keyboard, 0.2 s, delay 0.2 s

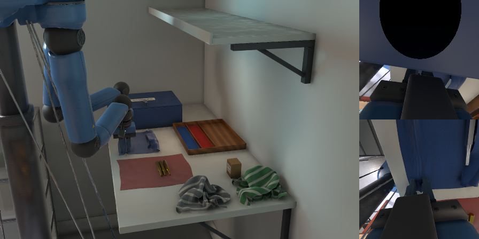R -246 694 1488, -3 99 14, 97 0 22, 20. L -275 696 1664, -1 100 1, 97 0 22, 19. Base. Camera 709, 0 35 94, 100 1 0

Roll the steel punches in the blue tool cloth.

R> d1 x8 L> d1 x7
